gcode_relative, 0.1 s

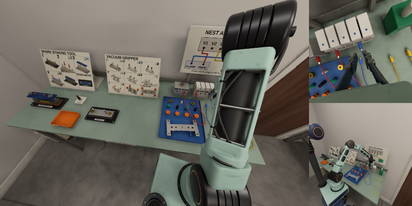R 588 -92 91, 29 4 -96, 11 -99 -1, 24. Base. Camera -9 157 649, 58 18 -79, 30 -95 0

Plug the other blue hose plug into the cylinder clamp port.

G91 G1 X-15.5 Y3.8 Z-4.2 A0.0 B-0.9 C-2.0 S26.8
